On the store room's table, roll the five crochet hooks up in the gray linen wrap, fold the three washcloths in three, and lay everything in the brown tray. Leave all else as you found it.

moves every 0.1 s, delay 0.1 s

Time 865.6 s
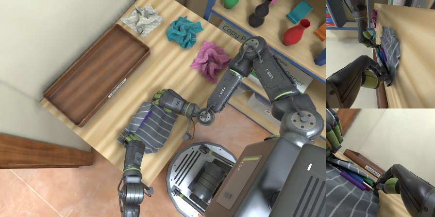C576 R493720315439575527435433537000t515542625i522549625m504549627r488547622l473549609e584678351 L466720275443564552442513420000t516458623i522444625m504446625r487450622l472448610e473694157

hold
hold
hold
hold
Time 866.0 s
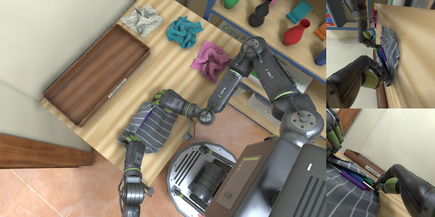C576 R493721315439574527435433536000t515542625i522549625m504549627r488547622l473549609e584678351 L466720275443564552442513420000t516458623i522444625m504446625r487450622l472448610e474694157

hold
R501500500 L501501499
R502501500 L502503498
R503501499 L502504498
R503501499e498499500 L503503498
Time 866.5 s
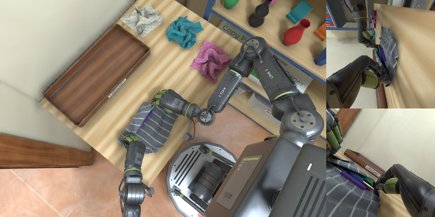C576 R494721315439574527435433536000t515543625i522549625m504549627r488547622l473549609e585678351 L466721275443564552442513420000t516458623i522444625m504446625r487450622l472448610e474694156

Rt501513496i498494498m500496497r500502500l500502500
R501500500t501503498i499502500m500502498r500506500l499505500
Rt501496499i500508501m500506498r500508500l499507500 L500499500
Rt501495499i500507500m501506499r500507500l501506500
